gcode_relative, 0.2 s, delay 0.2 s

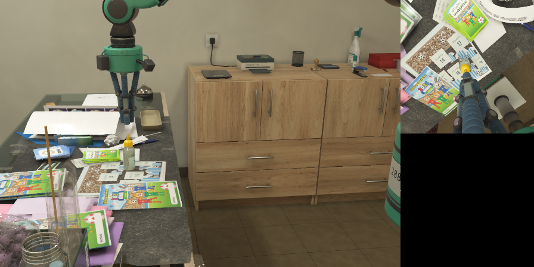R 909 -145 152, 0 0 -100, 0 -100 0, 9. Camera 845 1032 508, -11 -94 -32, -99 12 1

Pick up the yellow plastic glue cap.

G91 G1 X0.1 Y1.0 Z-6.0 A0.0 B0.0 C0.0 S0.3
